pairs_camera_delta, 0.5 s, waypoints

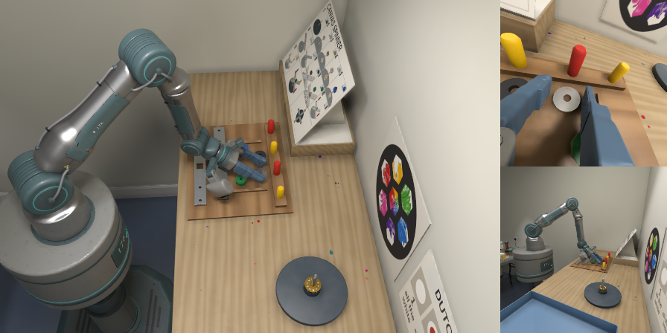R 34 34 1509, 81 46 36, -13 75 -65, 53. Base. Camera 1260, 0 -60 -80

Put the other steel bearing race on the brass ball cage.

position x=+0 y=-2 z=+1 rotation rx=-0.3 ry=-0.2 rz=+0.1 grip=-22 | base forward=+0 left=+0 turn_left=+0.0
